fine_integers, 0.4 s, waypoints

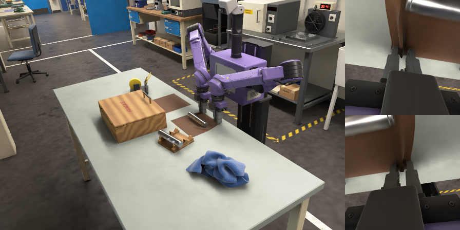R 360 98 893, 1 0 -100, 3 -100 0, 16. L 356 234 893, 1 1 -100, 3 -100 -1, 16. Base. Camera 1118 1264 1644, -38 -79 -48, -88 47 -8
35999,9786,89300,-31411,-534,-96,1572,35629,23395,89304,-31347,-428,-90,1582,0,0,0

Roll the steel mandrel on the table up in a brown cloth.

36022,10311,88989,-31346,-530,9,886,35654,22947,88987,-31429,-430,14,881,7,0,-1
